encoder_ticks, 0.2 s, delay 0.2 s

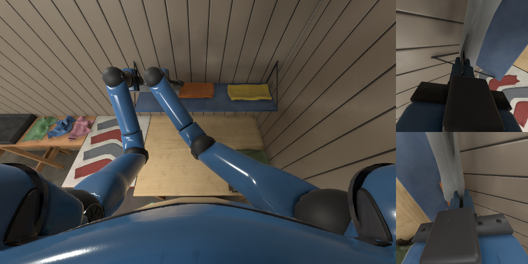R joints -40 50 73 -30 -82 -57, 701 163 513, 76 0 -65, 65 0 76, 11. L joints 12 33 107 9 -92 -98, 701 310 513, 76 0 -65, -65 0 -76, 9. Torso joints 836. Base. Head 0 58. Camera 100 1 968, 53 0 -85, 0 -100 0
1593,2618,2879,1711,1112,1399,11,2183,2428,3266,2153,1005,938,9,836,0,0,2048,2048,2707

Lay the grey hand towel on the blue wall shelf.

1627,2708,2669,1704,1253,1441,6,2173,2487,3113,2146,1130,932,6,836,0,0,2048,2049,2707
